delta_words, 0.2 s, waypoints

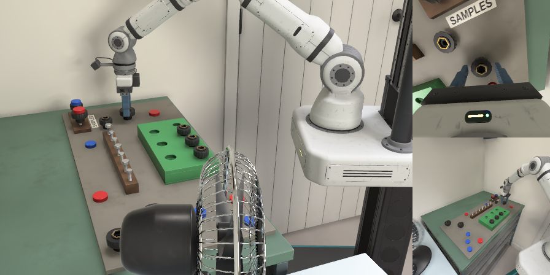R -249 609 1422, -1 100 0, -9 0 100, 62. Camera 658, 0 45 89, 100 -1 0

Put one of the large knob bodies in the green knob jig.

R down 5 tipaway 0 close 25
